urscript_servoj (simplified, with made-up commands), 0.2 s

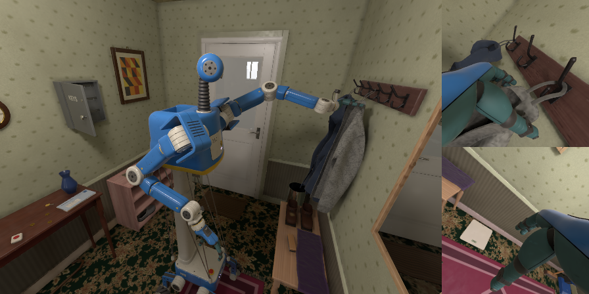R joints -53 13 -4 129 2 -40 11, 209 -300 948, 0 -4 -100, 98 -19 0, 96, tips 15 -12 123, 21 106 124, 4 106 125. L joints 112 62 -120 69 -153 53 15, 813 430 1582, 100 -1 0, -1 -100 0, 91, tips 15 6 125, 21 -100 125, 4 -99 126. Torso joints 871. Base. Camera 439 -826 1747, -32 86 -41, 93 36 3
right: servoj([-0.9330, 0.2204, -0.0683, 2.2428, 0.0417, -0.6969, 0.1964])
right: rq_move(0)
right: set_thumb([0.015, -0.012, 0.123])
right: set_index([0.021, 0.106, 0.124])
right: set_middle([0.004, 0.106, 0.125])
left: servoj([1.9512, 1.0772, -2.1017, 1.2028, -2.6660, 0.9262, 0.2705])
left: rq_move(15)
left: set_thumb([0.015, 0.006, 0.125])
left: set_index([0.021, -0.100, 0.125])
left: set_middle([0.004, -0.099, 0.126])
set_torso([0.871])
set_base([0.000, 0.000, 0.0000])

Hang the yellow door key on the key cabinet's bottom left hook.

left: servoj([1.9516, 1.0791, -2.1019, 1.2067, -2.6672, 0.9278, 0.2718])
left: set_thumb([0.015, 0.006, 0.124])
left: set_index([0.021, -0.100, 0.126])
left: set_middle([0.004, -0.100, 0.125])
set_base([0.000, 0.000, -0.0001])
